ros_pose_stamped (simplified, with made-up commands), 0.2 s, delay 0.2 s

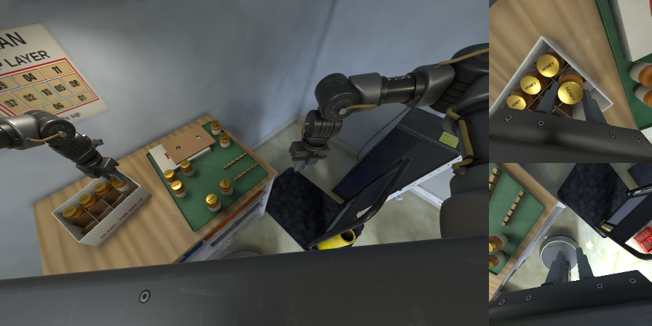R 441 -239 222, 0 0 -100, 0 -100 0, 22. L 504 507 132, 0 0 -100, -11 -99 0, 45. Base. Head -5 55. Camera 123 -5 728, 57 -5 -82, -8 -100 0
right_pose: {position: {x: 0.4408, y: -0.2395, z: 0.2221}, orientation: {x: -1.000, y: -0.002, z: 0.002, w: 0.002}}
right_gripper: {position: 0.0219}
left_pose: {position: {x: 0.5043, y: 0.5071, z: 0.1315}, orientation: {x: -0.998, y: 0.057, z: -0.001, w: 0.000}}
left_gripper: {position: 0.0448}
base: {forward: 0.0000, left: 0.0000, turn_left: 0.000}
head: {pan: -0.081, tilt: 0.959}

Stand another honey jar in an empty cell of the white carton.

right_pose: {position: {x: 0.4404, y: -0.2397, z: 0.2216}, orientation: {x: -1.000, y: -0.002, z: 0.002, w: 0.002}}
left_pose: {position: {x: 0.5039, y: 0.5066, z: 0.0953}, orientation: {x: -0.998, y: 0.058, z: -0.001, w: 0.001}}
left_gripper: {position: 0.0337}
base: {forward: 0.0001, left: 0.0000, turn_left: 0.000}
